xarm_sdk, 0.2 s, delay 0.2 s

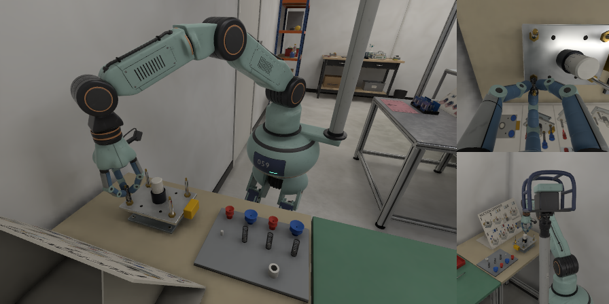R 596 -184 100, -6 -1 -100, 26 97 -2, 9, tips 0 -11 146, 12 7 146, -10 7 145. Base. Camera 839 289 469, -74 -47 -48, -55 84 2
arm.set_servo_cartesian([596.2, -184.3, 100.2, -178.8, -3.3, 164.8])
arm.set_gripper_position(52)
arm.move_thumb(0.0, -10.7, 145.7)
arm.move_index(12.4, 7.1, 146.3)
arm.move_middle(-10.0, 6.6, 145.3)
base.move(0.0, 0.0, 0.0)

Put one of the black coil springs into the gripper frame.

arm.set_servo_cartesian([596.2, -184.3, 110.2, -178.8, -3.3, 164.8])
arm.set_gripper_position(141)
arm.move_thumb(0.0, -20.3, 146.0)
arm.move_index(18.8, 10.7, 145.6)
arm.move_middle(-18.3, 11.4, 145.4)
base.move(-0.1, 0.2, 0.0)
